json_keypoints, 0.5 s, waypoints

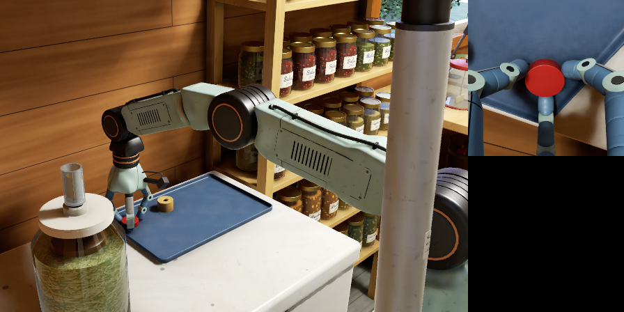R 690 82 869, 1 0 -100, 0 100 0, 38, tips 0 -28 147, 23 13 147, -23 13 147. Base. Camera -279 697 1562, 64 -64 -42, -70 -72 3
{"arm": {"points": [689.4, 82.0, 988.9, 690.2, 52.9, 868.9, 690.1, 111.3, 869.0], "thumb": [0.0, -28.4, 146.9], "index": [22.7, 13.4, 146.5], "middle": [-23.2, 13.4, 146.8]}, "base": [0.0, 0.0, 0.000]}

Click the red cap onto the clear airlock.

{"arm": {"points": [685.0, 85.8, 1010.0, 685.6, 66.8, 890.0, 685.6, 104.9, 890.0], "thumb": [0.0, 9.6, 123.8], "index": [-20.9, -11.5, 108.9], "middle": [21.0, -11.9, 109.0]}, "base": [-0.1, 0.2, 0.000]}
